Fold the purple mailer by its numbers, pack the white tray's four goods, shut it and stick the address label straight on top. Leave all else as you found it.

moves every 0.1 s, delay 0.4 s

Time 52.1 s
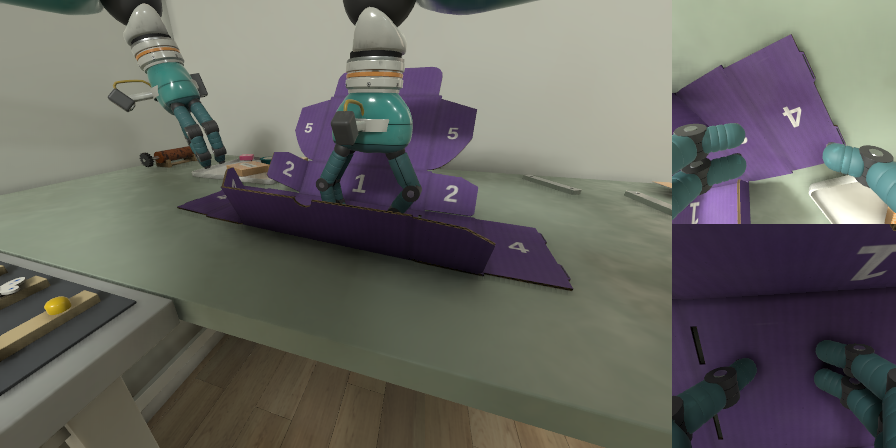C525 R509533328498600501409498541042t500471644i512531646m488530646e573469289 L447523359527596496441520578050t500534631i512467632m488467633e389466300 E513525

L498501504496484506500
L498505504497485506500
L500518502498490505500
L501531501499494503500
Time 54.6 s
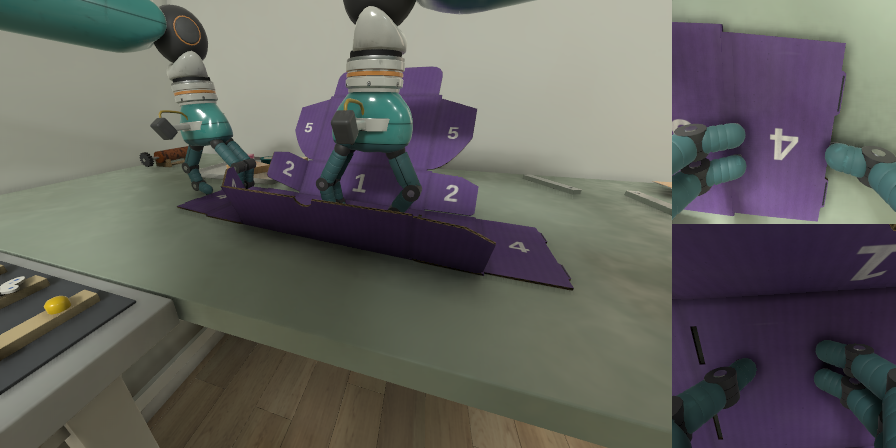C525 R509533328498600501409498541042t500471644i512531646m488530646e574469289 L449537360509600496409510540052t500536632i512467632m488467632e396470305 E513525

L513487495
L514488495t500492497
L515489494t500491497
L516491494t500491497
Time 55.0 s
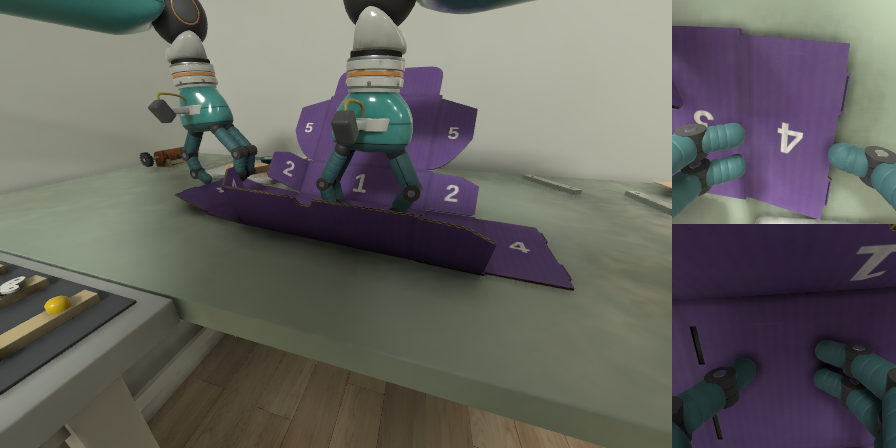C525 R509533328499600501409498541042t500471644i512530645m488529646e574469289 L450530359509600497409510540054t500538633i512467632m488467632e396468305 E513525

L512496496t500492498
Lt500493499
hold
Lt500497501
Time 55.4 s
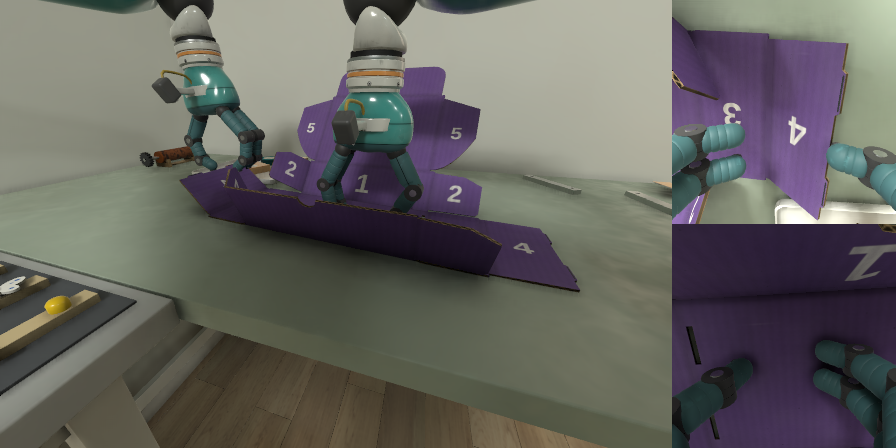C525 R509533328499600501409499541044t500469644i512530645m488529646e574469289 L455524357509600497409510540052t500536631i512467632m488467632e398466306 E513525

hold
Lt500499502
Lt500500503
Lt500500503
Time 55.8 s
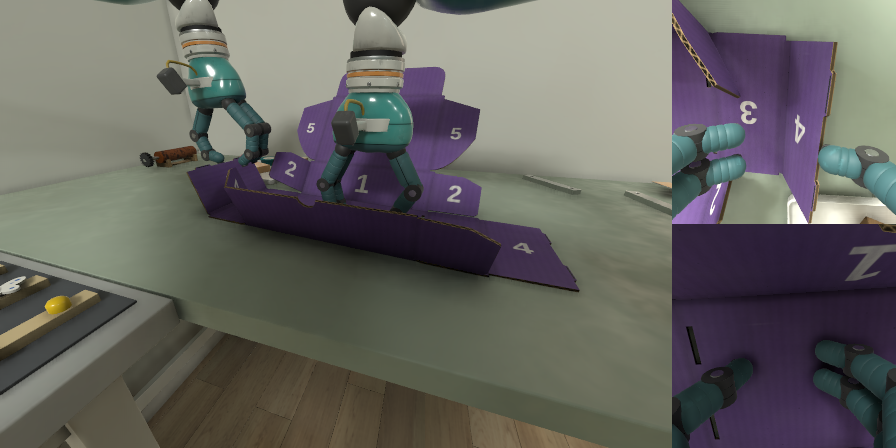C525 R509533328499600501409499541044t500469644i512530645m488529646e574469289 L457523356509600497409510540046t500530628i512467632m488467632e399465307 E513525

Lt500500503
Lt500500502
Lt500500502
hold
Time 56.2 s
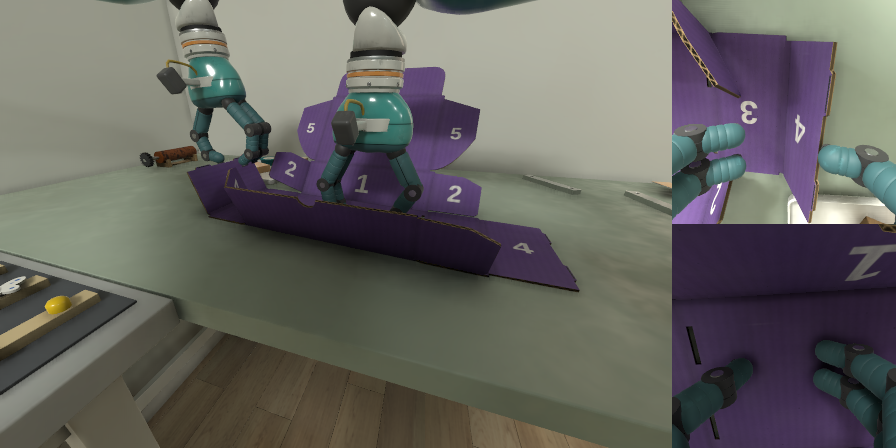C524 R509533328499600501409499541044t500469644i512530645m488529646e574469289 L457522356509600497409510540047t500531629i512467632m488467632e399465307 E513525

L503504500
hold
hold
L498499501
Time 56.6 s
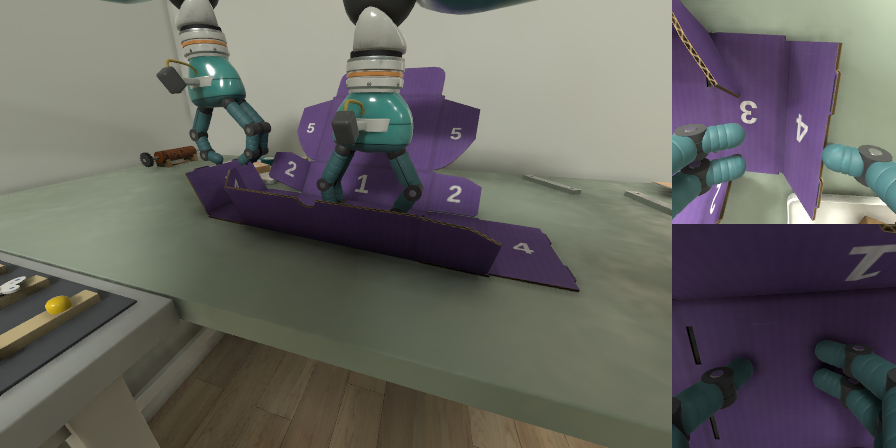C524 R509533328499600501409499541044t500469644i512530645m488529646e574469289 L457522356509600497409509540050t500534631i512467632m488467632e399465307 E513525

L492493504t500497500
L482500509499500499500
L475515512t500500499
L481529509499500499500t500501499e494507495
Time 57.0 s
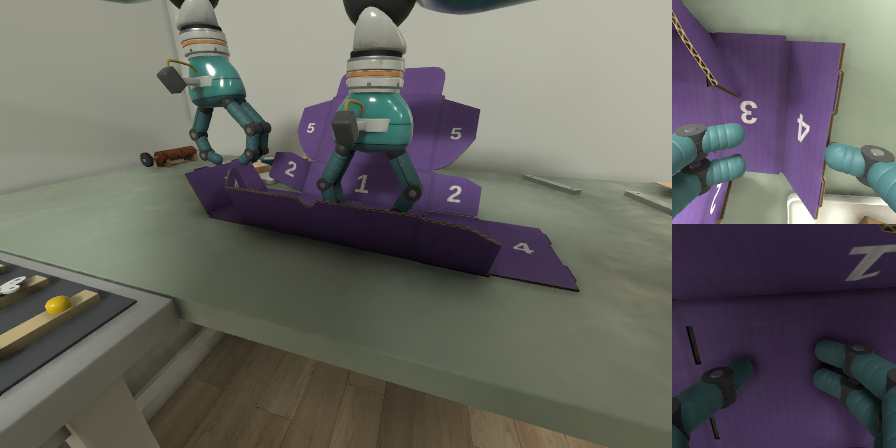C524 R509533328499600501409499541044t500469644i512530645m488529646e574469289 L457522356509600497409509540051t500535632i512467632m488467632e399465307 E513525

L494534503499500498500
L508521497499500496500
L518501492498500495500t500501500
L521480492497500492500
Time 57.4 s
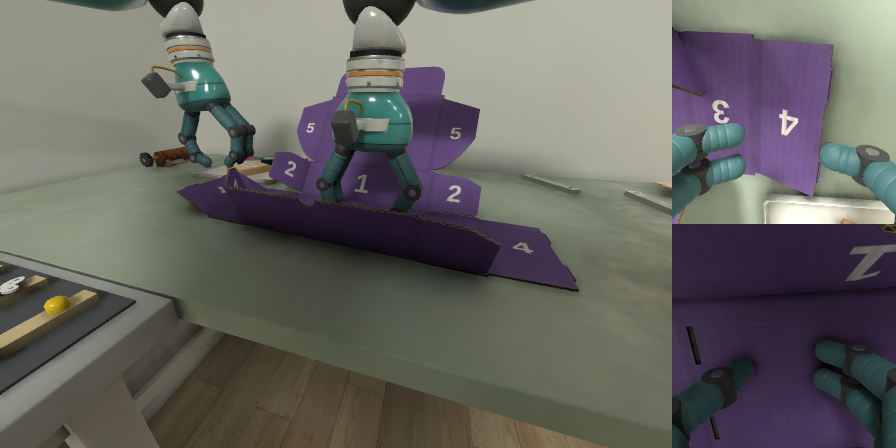C525 R509533328499600501409499541044t500469644i512530646m488529646e573469289 L449525360510599495409511540048t500533632i512467632m488467632e396466305 E513525

L518468493495500489500
L516466494494500486500
L518468493493500485500
L520472492493500484500t500499499
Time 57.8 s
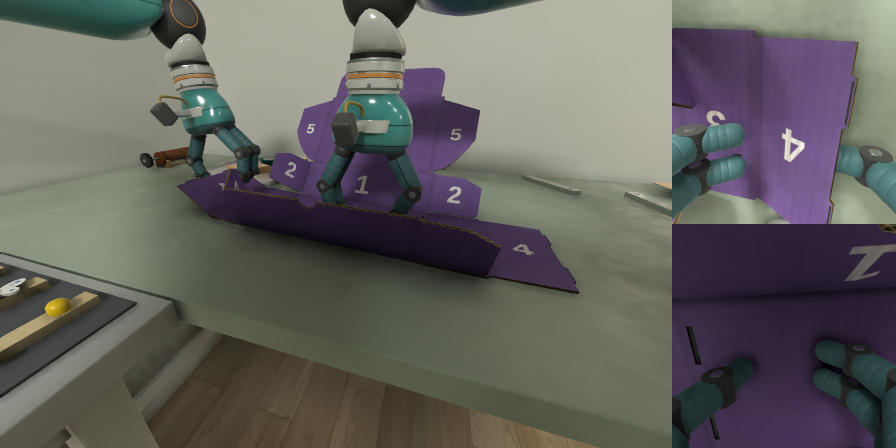C525 R509533328499600501409499541044t500469644i512530646m488529646e573469289 L454531358517598493410518540050t500534631i512467632m488467632e396469305 E513525

L521476491493500483500
L523482490492500483500t500498499e499504499
L526487490492501483500e501507500
L529491489493501483500e502511501
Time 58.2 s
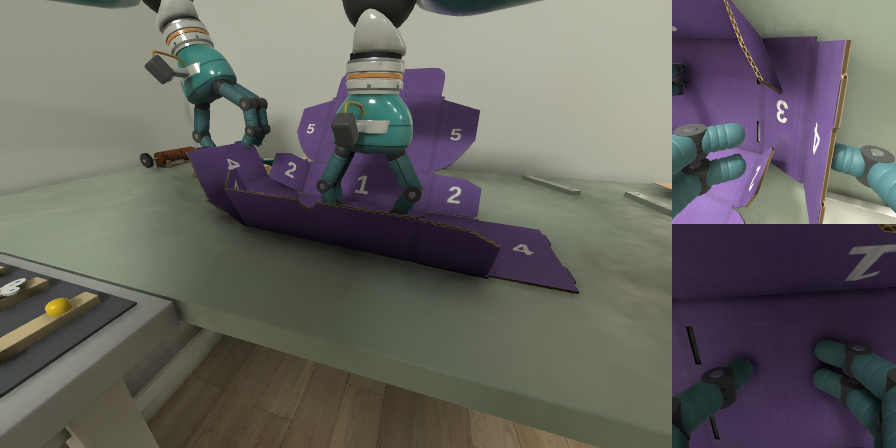C525 R509533328499600501409499541044t500469644i512530646m488529646e573469289 L462516354537592484416540537051t500535631i512467632m488467632e395467305 E513525

L531495487493500484500
L533501486493500486500
L533508486495500490500
L526510489497500494500t500500501
